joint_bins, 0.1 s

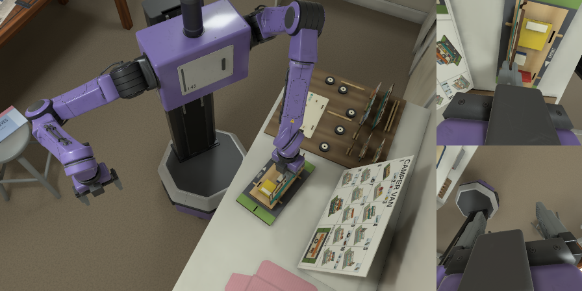R joints 135 108 68 124 -26 -152 82, 330 -460 230, 0 0 -100, 0 -100 0, 94. L joints 139 0 25 102 -24 -46 -9, 508 102 121, 13 5 -99, -91 -38 -14, 3. Torso joints 740. Base. Camera 900 -333 1298, -45 21 -87, 46 89 -3

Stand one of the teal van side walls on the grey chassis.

128 128 128 128 128 128 128 255 128 128 128 128 128 128 128 0 128 128 128 128
